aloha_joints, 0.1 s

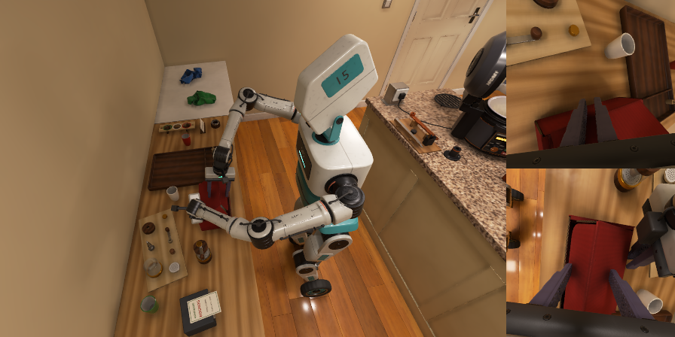R joints 109 15 -115 89 -82 66 -22, 521 -46 147, 19 1 -98, 98 5 20, 72. L joints 80 13 -95 52 111 -49 -146, 642 -24 78, 20 -56 -81, 4 -82 57, 15. Torso joints 378. Base. Camera 399 682 1090, -5 -68 -73, -99 11 -3
[1.401, 0.223, -1.664, 0.900, 1.936, -0.849, -2.540, 0.12, 1.894, 0.265, -2.010, 1.557, -1.427, 1.160, -0.387, 0.56, 0.378, 0.000, 0.000, 0.000]

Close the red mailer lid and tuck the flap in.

[1.400, 0.221, -1.663, 0.896, 1.937, -0.851, -2.542, 0.12, 1.903, 0.275, -2.039, 1.626, -1.504, 1.111, -0.305, 0.56, 0.378, 0.000, 0.000, 0.000]
